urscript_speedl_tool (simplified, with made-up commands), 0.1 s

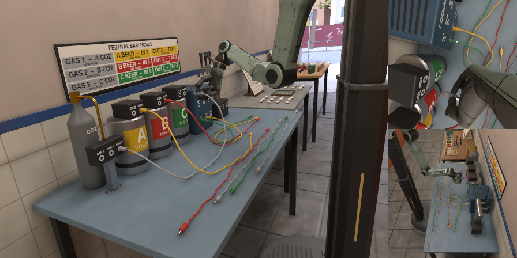R -8 244 1293, -79 37 -49, 22 92 33, 1, tips 22 42 129, 24 69 131, 8 54 76, -13 52 67. Base. Camera 1309, -3 31 95, 100 9 0

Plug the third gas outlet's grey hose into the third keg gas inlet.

speedl(in_tool([0.064, -0.018, 0.083, 0.08, -0.07, -0.07]), a=5)
rq_move(255)
set_thumb([0.000, 0.000, 0.000])
set_index([0.000, 0.000, 0.000])
set_middle([0.000, 0.000, 0.000])
set_ring([0.000, 0.000, 0.000])
set_base([0.000, 0.000, 0.00])
